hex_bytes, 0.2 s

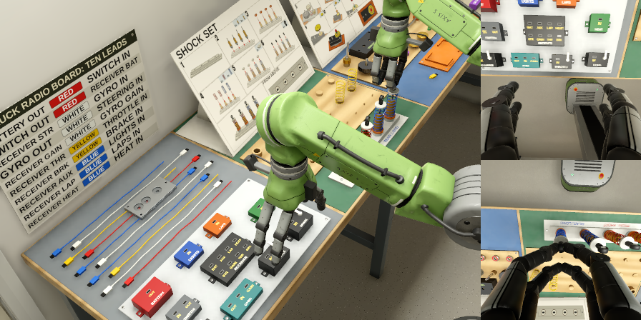R 294 779 1070, 0 100 0, -56 0 -83, 1, tips 18 -8 146, 18 9 147, -18 6 146, -18 -4 146. L 28 758 616, 0 100 0, 61 0 79, 126, tips 18 74 147, 18 -74 147, -18 -74 147, -18 74 147. Base. Camera 910, -6 69 72, 100 8 0

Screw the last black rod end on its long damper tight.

81979F8077FD804D82FFF800800800800800800800800800800800800800800800800800800000800800800800800800800800800800800800800800800
